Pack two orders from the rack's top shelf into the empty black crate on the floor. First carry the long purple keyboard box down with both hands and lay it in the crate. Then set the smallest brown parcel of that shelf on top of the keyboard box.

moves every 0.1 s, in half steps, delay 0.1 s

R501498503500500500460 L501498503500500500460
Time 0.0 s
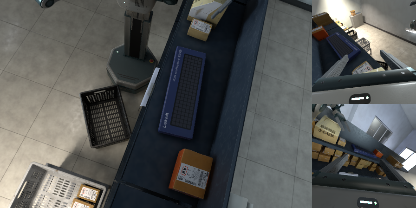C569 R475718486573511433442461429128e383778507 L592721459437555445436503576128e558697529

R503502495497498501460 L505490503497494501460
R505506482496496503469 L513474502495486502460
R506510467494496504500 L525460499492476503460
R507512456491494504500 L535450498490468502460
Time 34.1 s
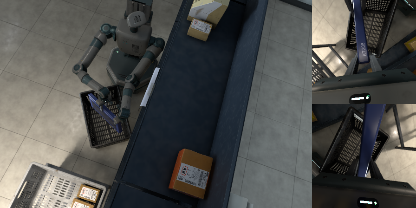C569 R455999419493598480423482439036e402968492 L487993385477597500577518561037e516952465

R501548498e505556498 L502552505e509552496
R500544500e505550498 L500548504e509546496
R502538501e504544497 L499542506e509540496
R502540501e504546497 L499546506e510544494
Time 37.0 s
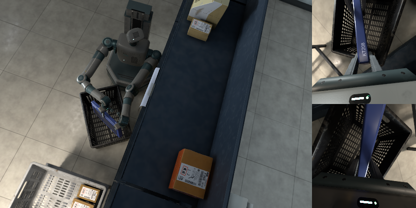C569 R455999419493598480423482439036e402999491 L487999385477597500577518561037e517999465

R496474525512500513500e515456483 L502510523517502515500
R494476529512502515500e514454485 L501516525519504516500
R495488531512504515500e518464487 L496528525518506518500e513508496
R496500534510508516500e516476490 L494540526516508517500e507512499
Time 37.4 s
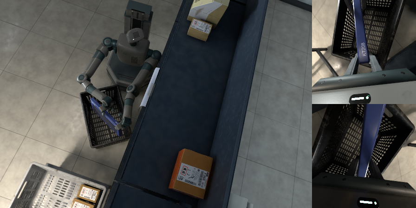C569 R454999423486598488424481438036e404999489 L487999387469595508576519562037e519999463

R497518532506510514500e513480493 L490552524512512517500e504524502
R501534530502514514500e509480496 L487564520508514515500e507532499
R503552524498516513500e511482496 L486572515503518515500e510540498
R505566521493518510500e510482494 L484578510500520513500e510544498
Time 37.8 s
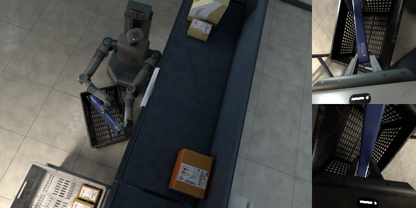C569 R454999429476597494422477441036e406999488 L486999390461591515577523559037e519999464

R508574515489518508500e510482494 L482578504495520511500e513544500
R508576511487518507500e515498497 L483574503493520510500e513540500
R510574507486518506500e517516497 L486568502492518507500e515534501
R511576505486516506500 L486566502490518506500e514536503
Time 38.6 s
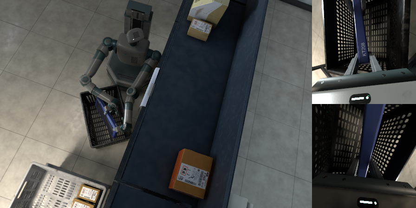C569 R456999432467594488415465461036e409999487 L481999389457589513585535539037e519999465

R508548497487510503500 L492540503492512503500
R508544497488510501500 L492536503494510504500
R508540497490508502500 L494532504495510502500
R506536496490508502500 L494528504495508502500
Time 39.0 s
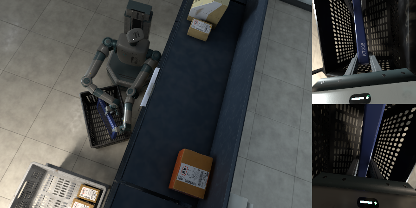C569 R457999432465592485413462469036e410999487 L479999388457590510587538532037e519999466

R505530498490506502500 L496524504496508503500
R504524497493506501500 L496522504496506503500
R505520498493504501500 L497518505
R504514497 L497512505499504502500
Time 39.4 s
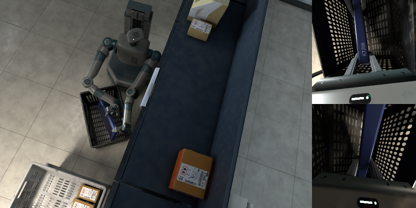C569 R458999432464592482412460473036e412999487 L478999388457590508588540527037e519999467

R504506497496502500500 L498506504
R502500496
hold
L499500506
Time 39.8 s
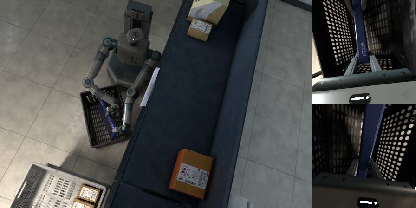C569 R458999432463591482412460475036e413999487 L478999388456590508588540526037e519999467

hold
hold
L499498506498502499533
hold
hold
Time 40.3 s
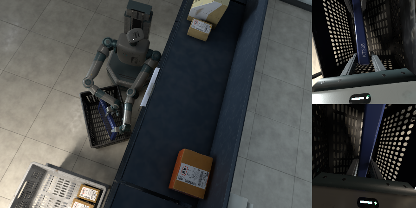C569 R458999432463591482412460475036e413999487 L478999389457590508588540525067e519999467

hold
L507486499
L518464496
L525440486496498500500
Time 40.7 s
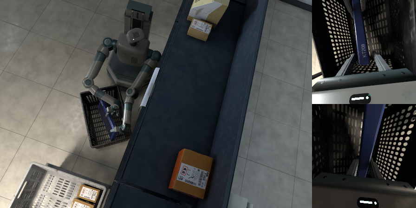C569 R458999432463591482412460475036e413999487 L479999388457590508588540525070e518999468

L530420472491496500500
R496498500497502501500 L527408455483492498500
R482500500497504501500 L526400435476488499500
R470504498499506502500 L521396419470486498500
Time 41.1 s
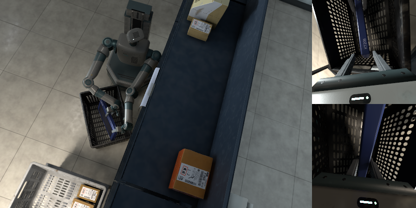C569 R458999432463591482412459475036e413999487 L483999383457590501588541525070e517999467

R461508498501506503500 L520394407465482498500
R456514493504506506500 L518396399462482496500
R453518492504508506500 L515398395459480497500
R451520486505508507500 L512398396457480496500
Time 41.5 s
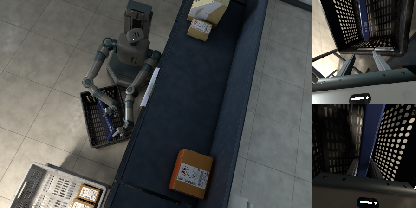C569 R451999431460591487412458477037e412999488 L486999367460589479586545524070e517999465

R449526485509508509500 L513398399456480498500
R454528481511508510500 L510396404456480498500
R456528480511508510500 L511396407456480498500
R460528477511506510500 L510396413456480498500
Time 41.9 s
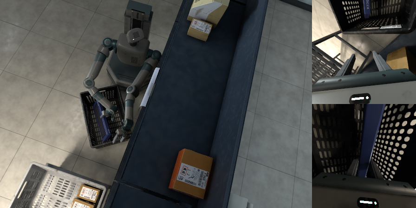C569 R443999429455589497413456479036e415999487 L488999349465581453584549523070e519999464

R463526479511504510500 L510394418455482500500
R471524481512504508500 L509390424455482500500
R475520483510504507500 L508390430455482500500
R480518483510504507500 L509386437453482499500
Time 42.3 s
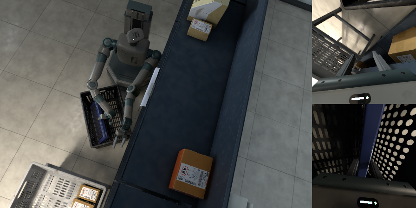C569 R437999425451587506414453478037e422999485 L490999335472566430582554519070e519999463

R481516484510502507500 L508384444453484501500
R485514486508502506500 L509382451454484502500
R488510489506502505500 L508380457454484502500
R491506491504502504500 L508376466454486502500
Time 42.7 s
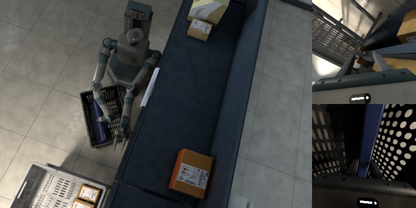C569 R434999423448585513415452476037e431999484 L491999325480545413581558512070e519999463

L508374475453488501500
L507370486452488502500
L507366495453488503500
L507368504455490504500
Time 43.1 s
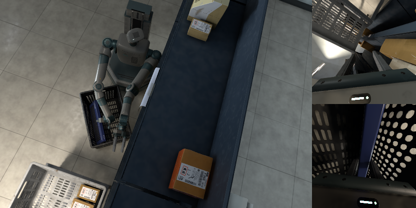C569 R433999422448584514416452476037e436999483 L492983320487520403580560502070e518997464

R499494502501500503500 L508370511456492502500
L507384517461492502500e502510501
L505400521465494502500e508518493
R500494500502500501500e513504500 L507420522472496502500e513520493
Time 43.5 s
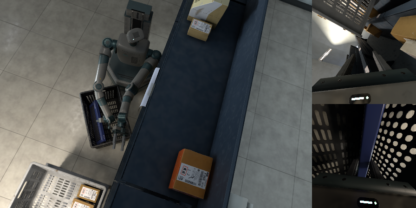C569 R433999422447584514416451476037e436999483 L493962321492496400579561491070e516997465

R502494501504500502500e522502500 L505438521479498503500e513516493
L501458516486498502500
hold
hold
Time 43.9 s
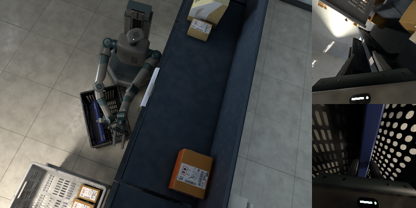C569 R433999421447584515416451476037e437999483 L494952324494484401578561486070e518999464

hold
hold
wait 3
L502496501
hold
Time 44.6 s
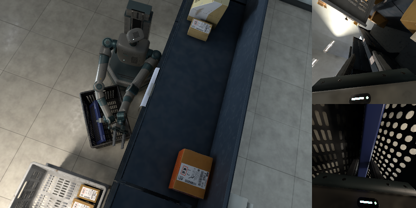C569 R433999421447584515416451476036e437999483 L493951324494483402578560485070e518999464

L504496502
hold
hold
hold
R488496501502500501518
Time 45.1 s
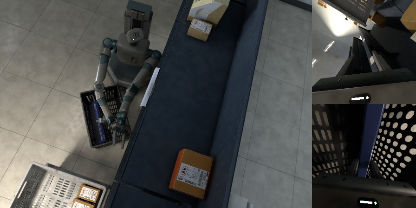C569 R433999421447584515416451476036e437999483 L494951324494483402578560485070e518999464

R483498498502500501525
R493506501501498498500
R511518505499496497507
R521526508495496497500
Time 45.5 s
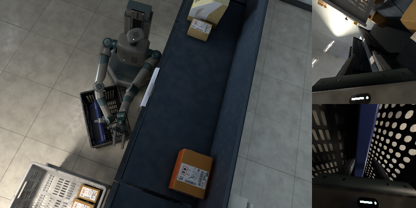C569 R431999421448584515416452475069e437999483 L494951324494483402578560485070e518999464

R522530509495496497508
R521534508493496496500
R516536508493496496509
R513536505
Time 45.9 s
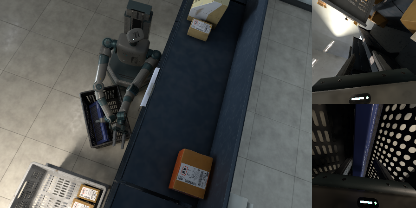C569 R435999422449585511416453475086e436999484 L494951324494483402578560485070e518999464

R509536505496498496511
R505536503496498496500
R500534500494496495512
R496534498493496496500
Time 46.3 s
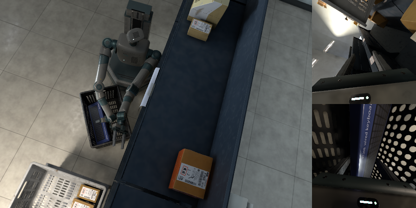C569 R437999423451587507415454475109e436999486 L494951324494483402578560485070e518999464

R494532499495496497514
R494526499496498496500
R494516499496498496504
R498506499496498496500
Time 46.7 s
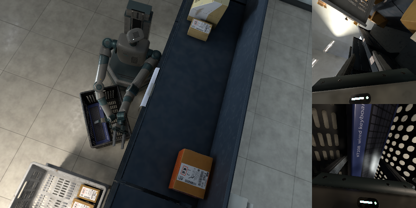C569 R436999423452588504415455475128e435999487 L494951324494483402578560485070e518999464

R505500503495498497500
R510496503496498498500
R512496504496498498500
R510496503497498496500
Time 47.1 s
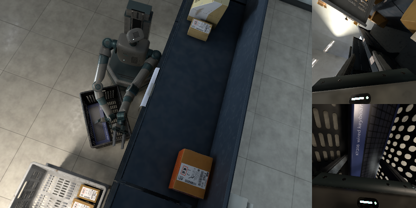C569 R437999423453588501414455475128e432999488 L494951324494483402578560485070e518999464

R511496505497498496500
R523496507
R540498514
R553500516
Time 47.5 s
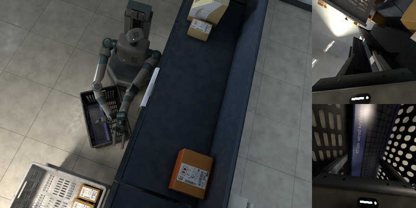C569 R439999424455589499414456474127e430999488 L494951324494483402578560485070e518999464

R552498517
R537498512
hold
hold
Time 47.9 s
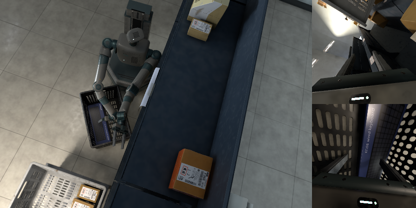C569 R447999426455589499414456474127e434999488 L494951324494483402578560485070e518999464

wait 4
R498498499
hold
hold
hold
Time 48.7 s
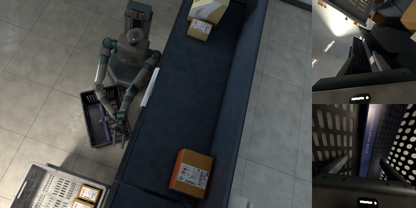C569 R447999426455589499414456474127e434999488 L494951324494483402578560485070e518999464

R500474500
R498448504
R495420511500504500500
R490406520500506500500
R485396535500510500500 L501498503
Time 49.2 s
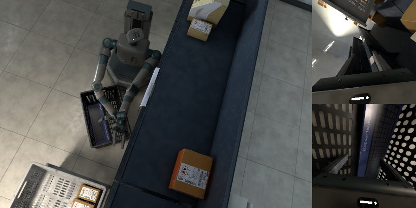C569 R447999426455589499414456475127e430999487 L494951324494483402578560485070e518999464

R477388549501514498500
R471386562501518498500
R466388570501522498500
R464394576501522498500
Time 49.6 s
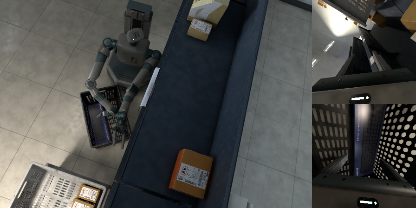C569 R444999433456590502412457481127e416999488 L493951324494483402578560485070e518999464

R462396579501524498500
R459398580502524496500e424430526
R457400581502524496500e428412526
R453402584502526496500e431402530
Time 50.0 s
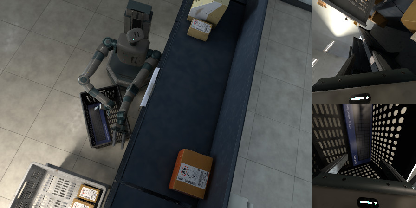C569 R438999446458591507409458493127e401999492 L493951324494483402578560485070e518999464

R452404586502526496500e432400537
R449406586502526496500e430408545
R448408586502526496500e432422555
R446410585502526496500e430436563
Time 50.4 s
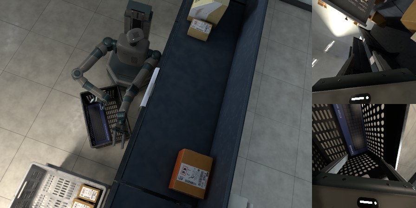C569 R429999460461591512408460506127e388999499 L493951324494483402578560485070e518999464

R441416585502524496500e433428569
R435418584502524496500e433428578
R432420582502524496500
R432428577500522496500
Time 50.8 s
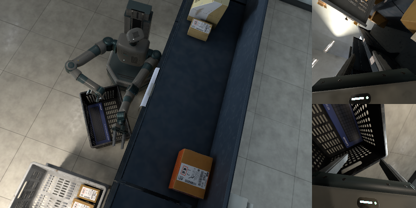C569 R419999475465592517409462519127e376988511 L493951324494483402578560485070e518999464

R433436569500520496500
R441446560500518496500
R449458548501514498500
R460468536501510498500
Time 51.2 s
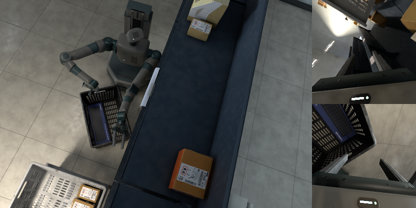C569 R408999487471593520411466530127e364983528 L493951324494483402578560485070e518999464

R469476527500506500500
R481486515500504500500
R492492507
hold
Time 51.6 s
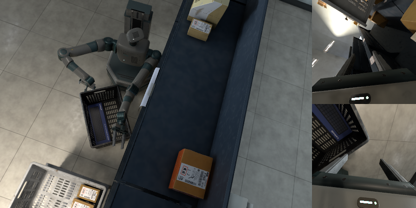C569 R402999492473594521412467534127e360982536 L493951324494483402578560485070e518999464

hold
hold
R502496501 L504496502
R502492501e501490498 L504492502e504494497
R502484501e501484498 L504484502e504488497
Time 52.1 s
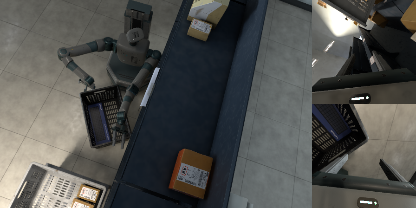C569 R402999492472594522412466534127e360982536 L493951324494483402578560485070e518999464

R502476501e501476498 L503476504e503480499
R502468501e501472498 L503468504e503472499
R502460501e501464498 L503460504e503464499
R502452501e500458500 L503452504e503456499
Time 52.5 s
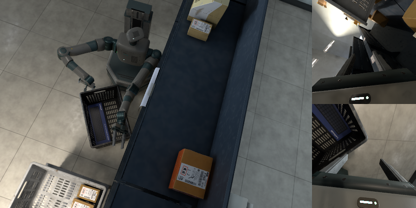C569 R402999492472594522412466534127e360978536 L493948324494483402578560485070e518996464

R500446500e500454500 L503444504e504448497
R500444500e500454500 L504444502e504446497
R500444500e500454500 L504444502e504446497
R502448501e501456498 L504450502e503450499
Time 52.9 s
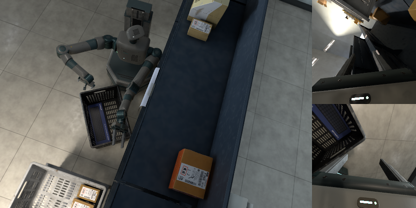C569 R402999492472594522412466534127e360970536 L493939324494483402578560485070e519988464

R502454501e501458498 L503454504e501456498
R502456501e501460498 L503458504e501460498
R502460501e499462497 L503460504e500462500
R502452501e499456497 L503454504e501456498
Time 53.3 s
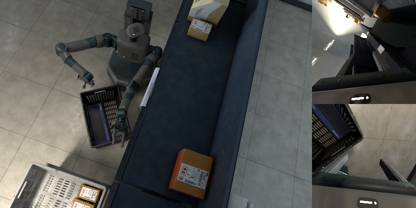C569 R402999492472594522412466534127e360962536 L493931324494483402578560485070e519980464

R502446501e501450498 L503444504e503448499
R500448500e500452500 L504448504e503450499
R502454501e501458498 L505454503e503456499
R500456500e501460498 L504458502e503458499
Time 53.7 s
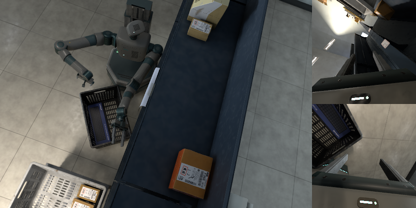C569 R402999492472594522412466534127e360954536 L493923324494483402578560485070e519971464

R502456501e499462497 L504456502e503458499
R501450503e499456497 L503450504e503452499
R501446503e501450498 L503446504e503446499
R502448501e501450498 L503448504e503450499
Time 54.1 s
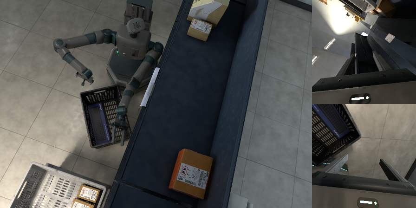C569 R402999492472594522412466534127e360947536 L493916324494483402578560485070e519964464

R502450501e501452498 L504450504e503450499
R502454501e501456498 L504454504e501456498
R502456501e501460498 L504456504e501458498
R502460501e499464497 L503460504e503460499
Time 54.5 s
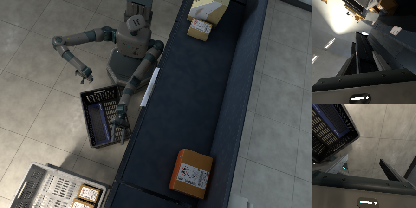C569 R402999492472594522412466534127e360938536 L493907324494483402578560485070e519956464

R502454501e499458497 L504454502e503454499
R502446501e499450497 L504446502e503446499
R502440501e501444498 L504440504e503440499
R502444501e501450498 L504446504e503446499
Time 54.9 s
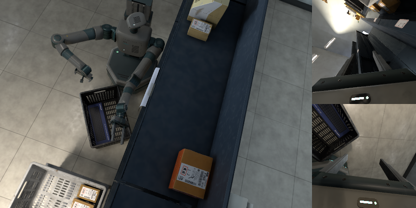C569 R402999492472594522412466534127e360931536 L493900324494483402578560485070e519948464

R502452501e501456498 L503452504e503454499
R500454500e501458498 L504454502e504454497
R502456501e501458498 L504454504e502456496
R502456501e501460498 L504456504e503458499
